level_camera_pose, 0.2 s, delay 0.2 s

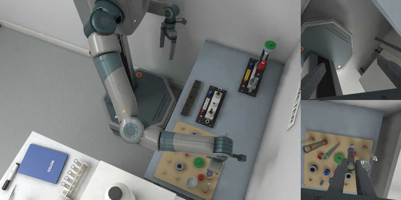R 199 1310 322, 0 100 0, -41 0 -91, 21. L 6 1472 1059, -13 92 -36, 38 -29 -88, 128. Base. Camera 2309, -5 89 45, 100 6 0
R550827331500600500459500409021 L501868515487592464538471412128 B500500500

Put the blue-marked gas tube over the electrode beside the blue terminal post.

R545816354500600500459500409000
